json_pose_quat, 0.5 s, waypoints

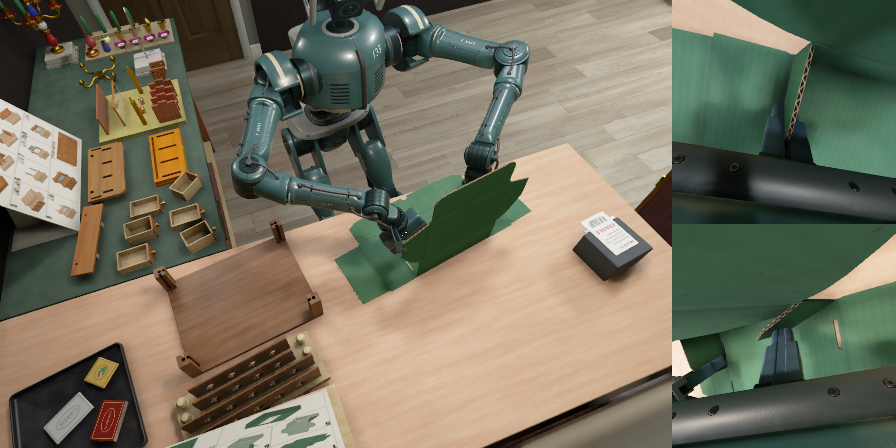R 586 -82 57, 42 47 -78, 1 -86 -52, 0. L 557 123 22, 25 1 -97, 1 -100 0, 2. Base. Camera 973 -509 968, -52 24 -82, 49 87 -5
{"right": {"position": [0.586, -0.082, 0.057], "rotation": [0.262, -0.941, 0.055, -0.208], "gripper": 0.000}, "left": {"position": [0.557, 0.123, 0.022], "rotation": [0.003, -0.992, -0.007, -0.127], "gripper": 0.002}, "base": [0.000, 0.000, 0.000]}

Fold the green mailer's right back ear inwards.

{"right": {"position": [0.554, -0.054, 0.056], "rotation": [0.223, -0.946, 0.049, -0.229]}, "left": {"position": [0.555, 0.125, 0.002], "rotation": [0.010, -0.994, -0.002, -0.109], "gripper": 0.000}}
